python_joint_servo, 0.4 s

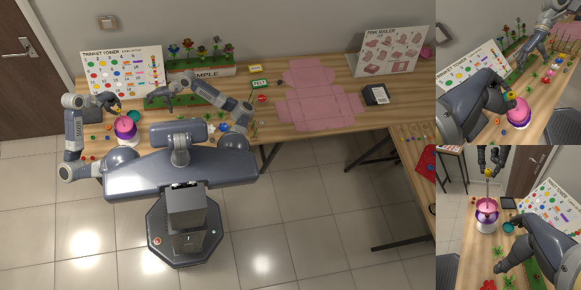R joints 21 66 -70 83 86 -69 -1, 464 59 233, -32 19 -93, 50 87 0, 96, tips 15 -16 121, 21 110 122, 4 110 123, -12 111 119, -28 108 100. L joints 69 60 -52 101 92 -95 1, 430 249 312, -21 -37 -91, -87 50 0, 10, tips 17 -28 125, 15 -61 126, 6 -44 68, -10 -41 60, -22 -41 54. Torso joints 591. Base. Camera -390 35 1685, 38 -15 -91, -17 -98 8
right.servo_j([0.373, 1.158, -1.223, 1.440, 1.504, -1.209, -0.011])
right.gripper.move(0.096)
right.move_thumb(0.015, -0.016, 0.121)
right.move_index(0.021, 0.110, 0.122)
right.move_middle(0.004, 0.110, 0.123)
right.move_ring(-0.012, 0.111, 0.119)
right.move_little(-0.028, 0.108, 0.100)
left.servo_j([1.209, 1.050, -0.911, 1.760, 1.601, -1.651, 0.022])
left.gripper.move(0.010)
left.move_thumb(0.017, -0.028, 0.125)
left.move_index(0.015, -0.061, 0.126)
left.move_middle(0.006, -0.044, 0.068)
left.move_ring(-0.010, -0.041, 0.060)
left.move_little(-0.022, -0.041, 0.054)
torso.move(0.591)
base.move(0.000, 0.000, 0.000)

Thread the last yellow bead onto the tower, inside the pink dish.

right.move_thumb(0.015, -0.017, 0.121)
right.move_ring(-0.012, 0.110, 0.120)
left.servo_j([1.215, 1.028, -0.923, 1.771, 1.585, -1.645, 0.017])
left.gripper.move(0.000)
left.move_thumb(0.017, -0.034, 0.123)
left.move_index(0.016, -0.055, 0.124)
left.move_middle(0.006, -0.044, 0.069)
left.move_little(-0.021, -0.041, 0.054)
